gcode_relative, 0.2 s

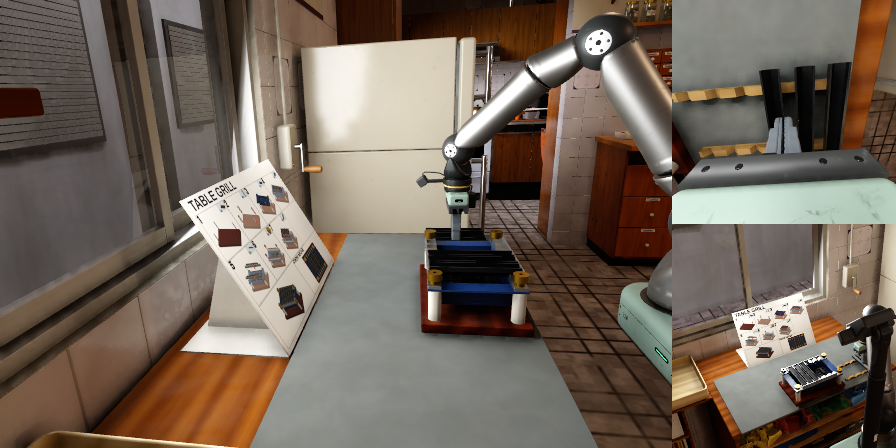R 459 -252 41, 0 0 -100, 0 -100 0, 2. Base. Camera 568 865 410, 17 -94 -29, -98 -17 -5

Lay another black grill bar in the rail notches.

G91 G1 X0.2 Y-0.2 Z4.4 A0.0 B0.0 C0.0 S0.4
